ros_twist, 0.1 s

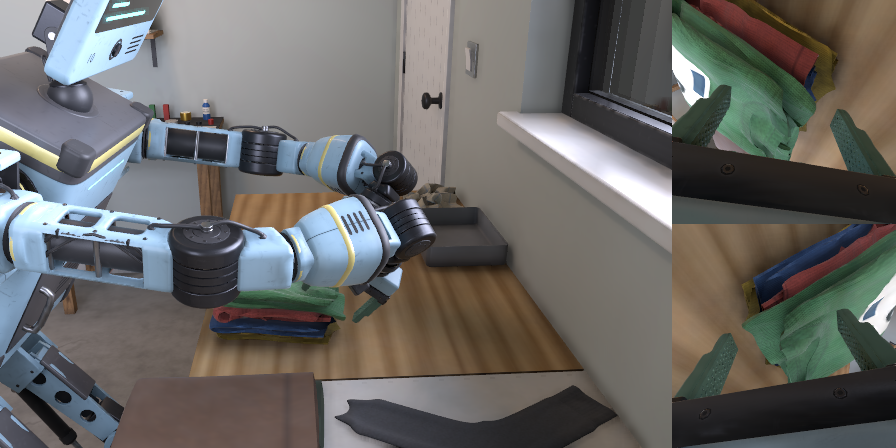R 561 -68 83, -54 35 -76, -82 -1 58, 95. L 561 66 86, -55 -36 -76, 81 0 -58, 95. Base. Camera 591 -1060 602, -2 93 -36, 100 2 0

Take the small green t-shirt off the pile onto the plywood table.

right_twist: {linear: {x: -0.046, y: -0.002, z: 0.004}, angular: {x: 0.00, y: 0.00, z: 0.00}}
right_gripper: {position: 0.095}
left_twist: {linear: {x: -0.047, y: -0.003, z: 0.001}, angular: {x: 0.00, y: 0.00, z: 0.00}}
left_gripper: {position: 0.095}
cmd_vel: {linear: {x: 0.000, y: 0.000}, angular: {z: 0.00}}
